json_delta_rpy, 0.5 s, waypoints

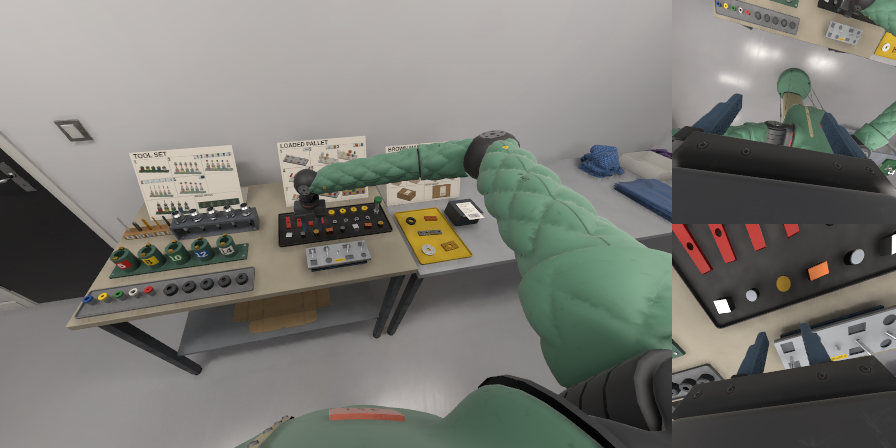R 755 -28 108, -1 -1 -100, -8 -100 1, 46. L 422 265 870, 0 -1 -100, 0 -100 1, 110. Base. Head -10 45. Camera 144 -11 741, 69 -12 -71, -17 -98 0

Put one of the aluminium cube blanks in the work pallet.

{"right": {"position": {"x": 48.9, "y": 95.2, "z": -39.6}, "rotation": {"roll": 0.0, "pitch": -0.5, "yaw": -6.1}, "grip": 0.39}, "left": {"position": {"x": -2.2, "y": -1.2, "z": 0.1}, "rotation": {"roll": 0.1, "pitch": -0.1, "yaw": 0.0}}, "base": {"forward": -0.1, "left": 0.0, "turn_left": 0.0}}
